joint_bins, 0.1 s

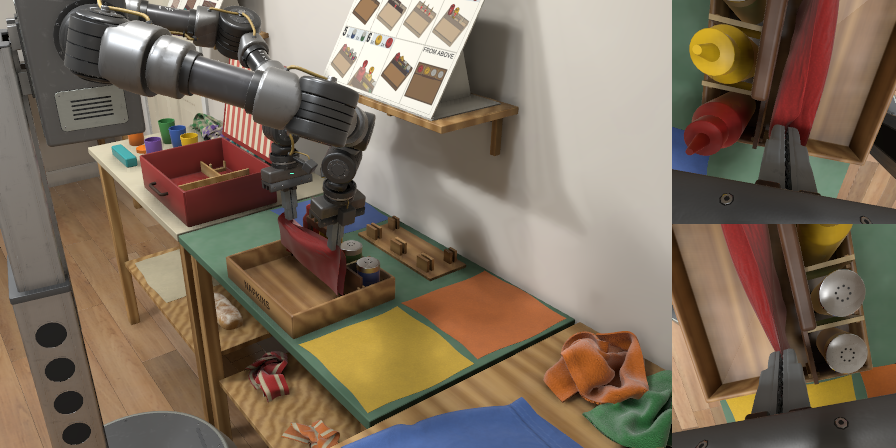R joints 73 39 -103 95 -59 -7 45, 481 -241 152, -3 20 -98, 99 14 0, 2. L joints 79 -8 -116 79 -59 -7 -84, 452 -55 152, 1 -8 -100, -99 -15 0, 2. Torso joints 919. Base. Camera -45 -1450 842, 36 82 -44, 91 -42 -3

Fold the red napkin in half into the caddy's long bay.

128 128 128 128 128 128 128 3 128 128 128 128 128 128 128 1 128 128 128 128
